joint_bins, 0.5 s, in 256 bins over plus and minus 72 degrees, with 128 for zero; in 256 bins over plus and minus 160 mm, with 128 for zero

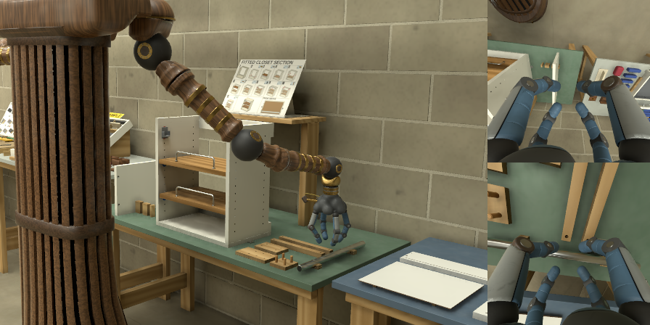R joints 70 46 -74 59 44 -78 27, 615 -661 82, 1 -1 -100, 76 -65 2, 59, tips 0 -39 179, 40 0 179, 0 40 179, -40 0 179. L joints 106 86 -70 131 95 -98 -21, 423 551 618, 20 0 -98, -69 71 -14, 50, tips 0 35 178, 35 0 179, 0 -35 178, -35 0 178. Torso joints 522. Base. Camera -1280 -1633 726, 79 58 -16, 59 -80 2

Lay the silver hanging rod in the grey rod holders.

126 133 125 119 136 132 143 78 128 128 128 128 128 128 128 128 128 128 128 128 128 128 128 128 128 128 128 66 128 128 128 128 128 128 128 128 128 128 128 128 128 128 128 128
